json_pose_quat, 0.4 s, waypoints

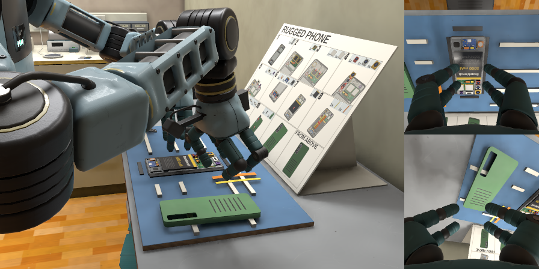R 440 -234 110, 20 9 -98, -35 94 1, 37, tips 19 -25 110, 19 28 113, -19 28 113, -19 -28 113. L 403 11 71, 0 0 -100, 1 100 0, 40, tips 19 28 131, 19 -28 131, -19 -28 131, -19 29 131. Base. Camera 264 -749 384, 23 90 -36, 97 -24 2
{"right": {"position": [0.440, -0.234, 0.110], "rotation": [0.105, -0.178, 0.978, 0.025], "gripper": 0.037, "thumb": [0.019, -0.025, 0.110], "index": [0.019, 0.028, 0.113], "middle": [-0.019, 0.028, 0.113], "ring": [-0.019, -0.028, 0.113]}, "left": {"position": [0.403, 0.011, 0.071], "rotation": [0.001, 0.004, 1.000, 0.001], "gripper": 0.040, "thumb": [0.019, 0.028, 0.131], "index": [0.019, -0.028, 0.131], "middle": [-0.019, -0.028, 0.131], "ring": [-0.019, 0.029, 0.131]}, "base": [0.000, 0.000, 0.000]}

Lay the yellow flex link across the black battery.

{"right": {"position": [0.477, -0.171, 0.090], "rotation": [0.093, -0.101, 0.990, 0.010], "gripper": 0.013, "thumb": [0.019, -0.014, 0.109], "index": [0.019, 0.013, 0.109], "middle": [-0.019, 0.013, 0.109], "ring": [-0.019, -0.013, 0.109]}, "left": {"position": [0.403, 0.093, 0.111], "rotation": [0.000, 0.077, 0.997, 0.000], "gripper": 0.024, "thumb": [0.019, 0.023, 0.130], "index": [0.019, -0.020, 0.130], "middle": [-0.019, -0.021, 0.130], "ring": [-0.019, 0.020, 0.130]}}
